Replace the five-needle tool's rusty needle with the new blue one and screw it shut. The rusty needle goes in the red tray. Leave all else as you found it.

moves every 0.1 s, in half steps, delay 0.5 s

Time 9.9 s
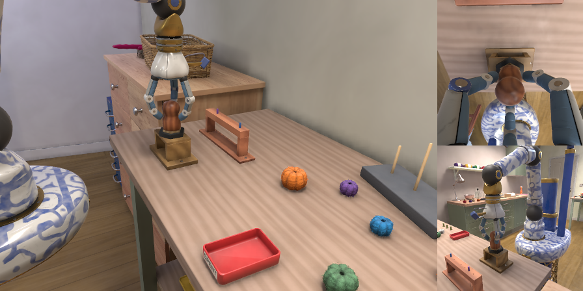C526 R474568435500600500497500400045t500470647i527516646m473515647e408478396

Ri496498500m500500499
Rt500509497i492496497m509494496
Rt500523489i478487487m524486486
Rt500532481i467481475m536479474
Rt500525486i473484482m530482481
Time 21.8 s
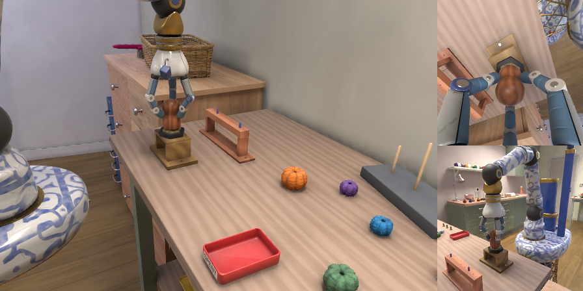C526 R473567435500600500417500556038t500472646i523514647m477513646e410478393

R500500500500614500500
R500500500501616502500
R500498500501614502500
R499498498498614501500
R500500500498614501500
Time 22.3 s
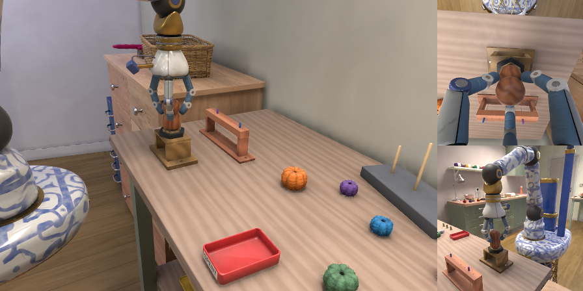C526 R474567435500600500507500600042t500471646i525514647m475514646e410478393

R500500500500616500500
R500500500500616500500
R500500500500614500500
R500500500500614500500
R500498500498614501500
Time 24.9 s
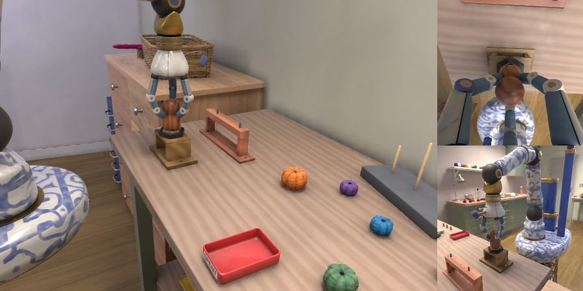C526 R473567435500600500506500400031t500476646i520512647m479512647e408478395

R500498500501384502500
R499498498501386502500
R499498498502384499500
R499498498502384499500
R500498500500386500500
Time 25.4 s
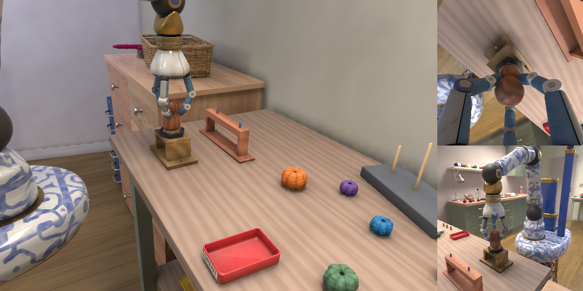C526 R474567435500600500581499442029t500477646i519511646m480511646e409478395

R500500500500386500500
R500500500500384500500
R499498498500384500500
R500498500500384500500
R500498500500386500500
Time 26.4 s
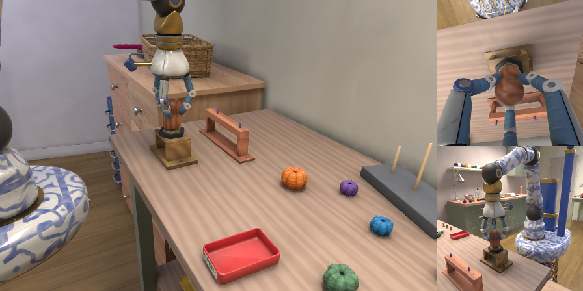C526 R473566435500600500509500600029t500477646i519511646m480511646e409478393

R500498500501384497500e495500504
R500498500501388497500
R500500500502412499500
R502500499500440500500
R500500500500470500500
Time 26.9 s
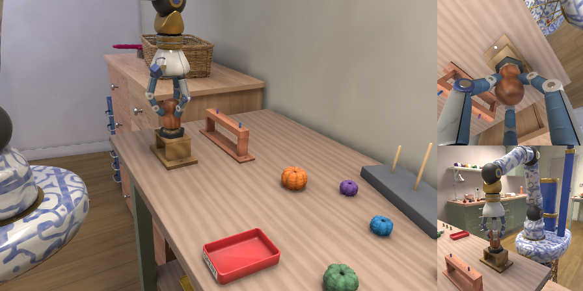C526 R473566435499600500419499558029t500477646i519511646m480511646e410478393

hold
R500498500500498500500
hold
hold
hold
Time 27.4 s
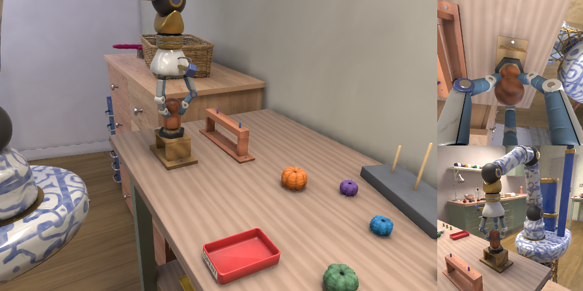C526 R473566435499600500401499484029t500477646i519511646m481511646e410478393

hold
Rt500506498i493495497m507495497
R500500500501502497500t500501500i499500500m501500500
R500500500501504497500t500499500i501500500m499500500
R500500500500514500500t500498500i501501500m499501500
R502500499499550503500t500498500i502501500m498501500
R502500499500586500500t500497500i502501500
R500500500500604500500i502501500m498501500
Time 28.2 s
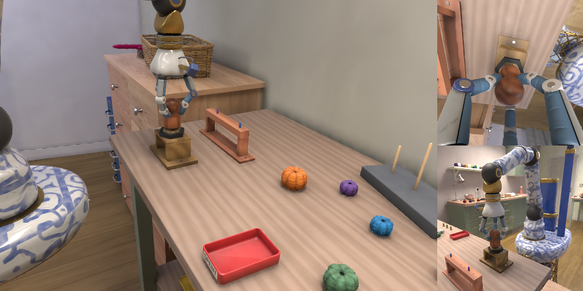C526 R473566435500600500402500482030t500476646i520511646m480511646e410478393

R498500501500610500500t500500499
R500500500498610501500i502501500m498501500
R500498500498610501500t500499500i502502500
R500498500500610500500t500498501
R500500500500610500500m499500500
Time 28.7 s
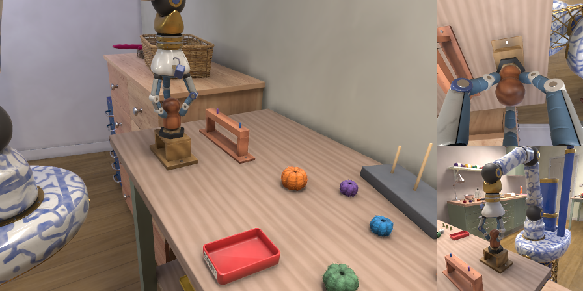C526 R474566435500600500403500526037t500473646i522512647m478513647e410478393

R500500500500610500500
R500500500500610500500i501500500
R500500500500610500500
R500500500501610502500
R500500500499610503500
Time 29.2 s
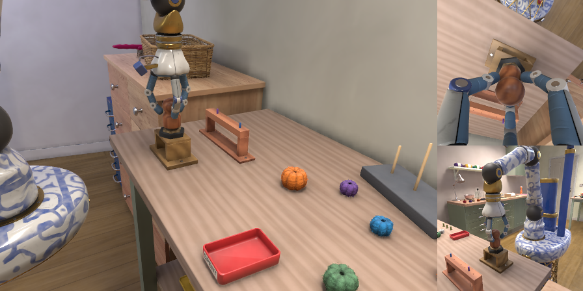C526 R473566435500600500470500595041t500472646i525514647m476514647e409478393

R500500500498610501500
R500500500500610500500
R500498500500610500500
R500498500500610500500
R500500500500610500500
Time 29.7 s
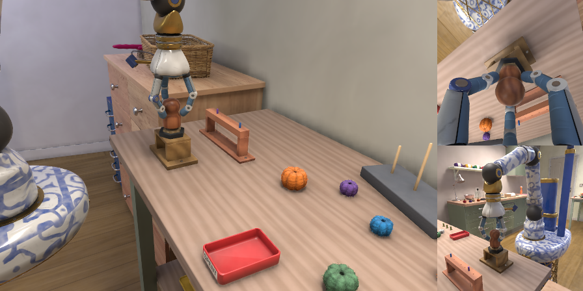C526 R473566435500600500564500576042t500471646i526514647m475514647e409478394

R500500500500610500500
R500500500498610501500
R500500500498612501500
R500500500500612500500
R499498498500610500500
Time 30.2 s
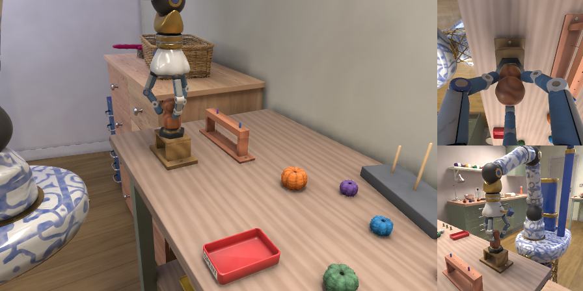C526 R473566435500600500599500487042t500471646i526514647m475514647e408478395

R499498498500608500500
R500500500497598499500
R502500499497582499500
R500500500500548500500
R500500500
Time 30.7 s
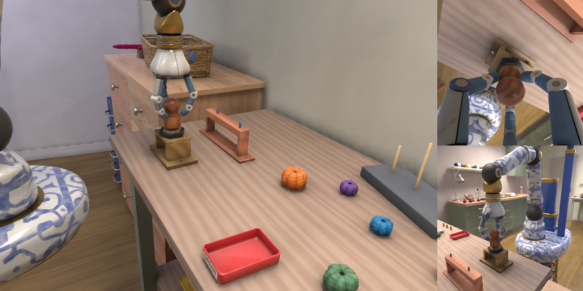C526 R473566435500600500542500409042t500471646i526514647m475514647e408478395

R500500500500504500500
hold
hold
R500498500500498500500t500502500i497499500m503499500
Rt500504500i495498500m504498500
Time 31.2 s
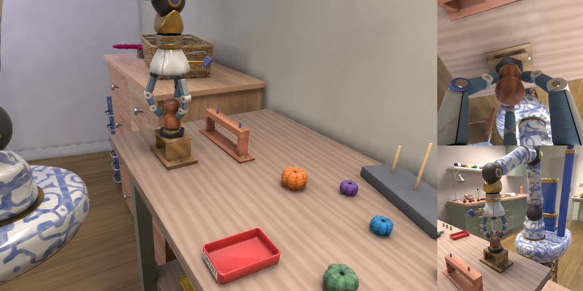C526 R473566435500600500475500403042t500471646i526514647m475514647e408478396

Rt500504500m504498500
R500500500500498500500t500504500i495497500m504497500
Rt500504500i496497500m504497500
R500500500500496500500t500499500i499499500m501500500
R500500500500484500500t500504498i493496497m507497497
R500500500500468500500t500510496i487492494m513493494
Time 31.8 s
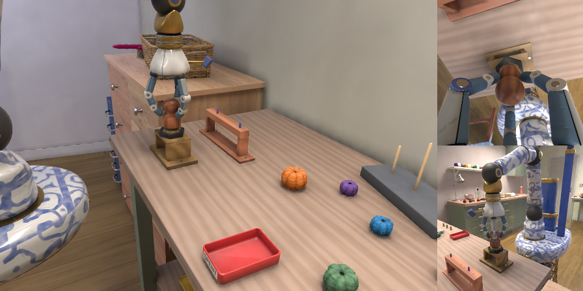C526 R473566435500600500475500403038t500473646i524514647m477513647e408478396

R500500500500438500500t500513495i483490491m517491491
R500500500502408499500
R500500500502392499500
R500498500500390500500i485490492
R500498500500388500500m516493492
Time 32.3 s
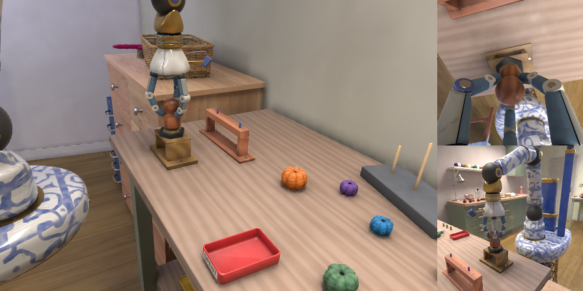C526 R473566435500600500480500402032t500475646i520512647m479512647e408478396

R500498500501390502500
R500498500500390500500
R500500500500388500500
R500500500502390499500
R500500500501390502500
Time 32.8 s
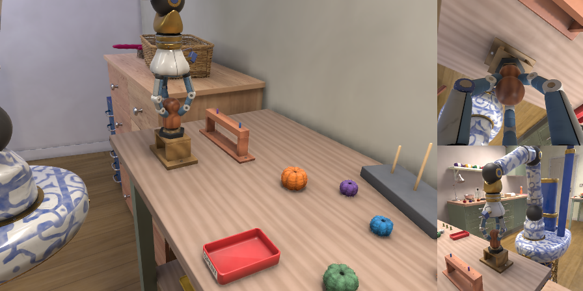C526 R473566435500600500556500417029t500477646i519512646m480510646e408478395

R500498500500390500500
R500498500500388500500
R500498500500388500500
R500498500500390500500
R500500500500390500500
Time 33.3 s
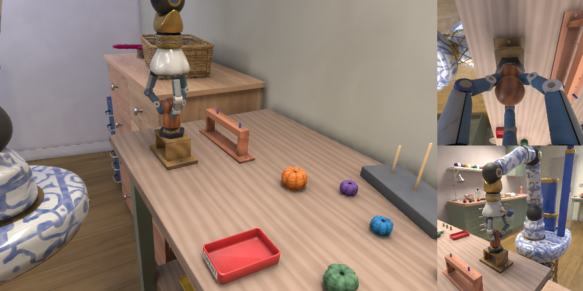C526 R473566435500600500600500503029t500477646i519512646m480510646e408478394

R500500500500388500500i485489492m516494493
R500498500500390500500
R500498500500390500500
R499498498502390499500
R500498500503390501500
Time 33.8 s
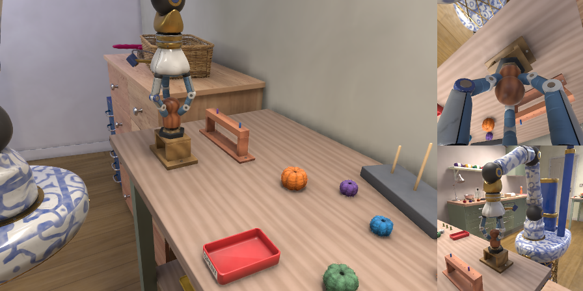C526 R474566435500600500551500586029t500477646i519512646m480510646e409478394

R500498500500388500500
R500500500500388500500
R499500498500390500500
R500500500502394499500
R500498500502414499500
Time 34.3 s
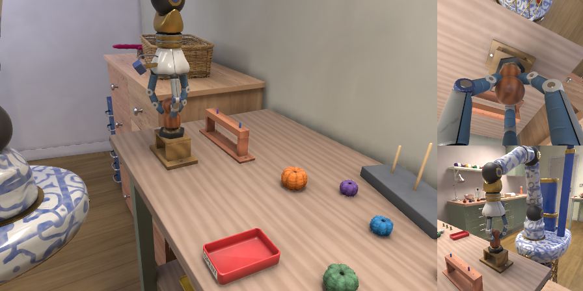C526 R473566435500600500455500589029t500477646i520511646m481511646e409478393

R500496500500440500500
R500494500500470500500
R500492500
R499492498
hold
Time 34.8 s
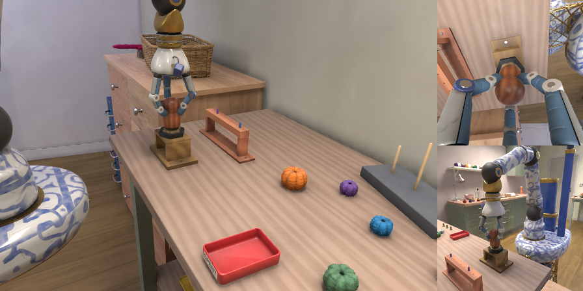C526 R473566435500600500401500510029t500477646i520511646m481511646e410478392

hold
hold
R500484500500510500500
R502466499500526500500
R504450494500546500500
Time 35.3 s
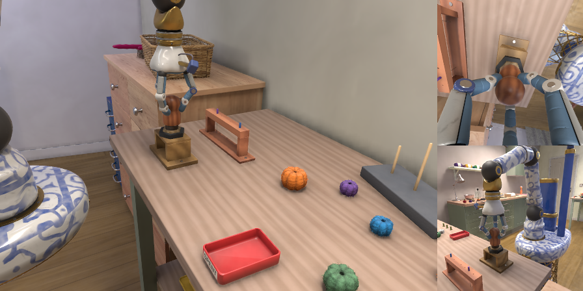C526 R473564435500600500402500482029t500477646i520511646m481511646e410477392

R510446488500564500500t500512495i484491491m515493493
R520462473498580501500
R528482461498590501500
R534494455498592501500
R535498452500594500500
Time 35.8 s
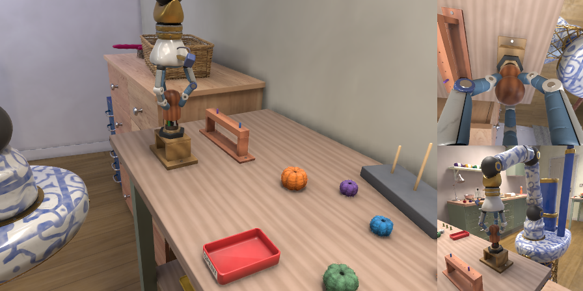C526 R474560435500600500400500495029t500477646i520511646m481511646e409477392

R535500452500594500500
R535502452498594501500
R533506453498594501500
R532510456497594499500
R529520459499594498500
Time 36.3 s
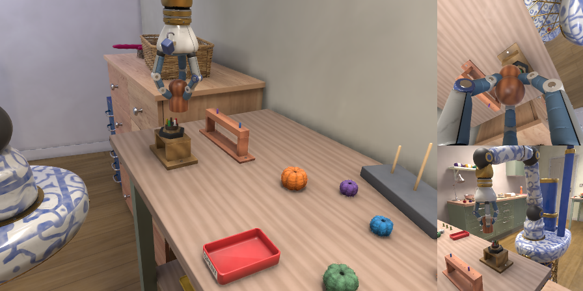C526 R480553426500600500425500566029t500477646i520511646m481511646e408477390

R527534464500594500500
R521554471500594500500
R515574477498594501500
R508592486498588501500
R502602495499578498500
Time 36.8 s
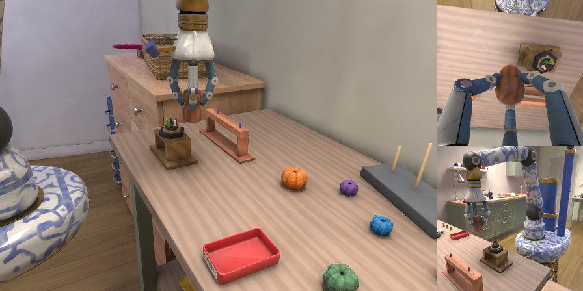C526 R489554414500600500501500600029t500477646i520511646m481511646e412478390

R500590500499556498500
R498570501500536500500e523512521
R498548501500518500500
R498530501
R499512498
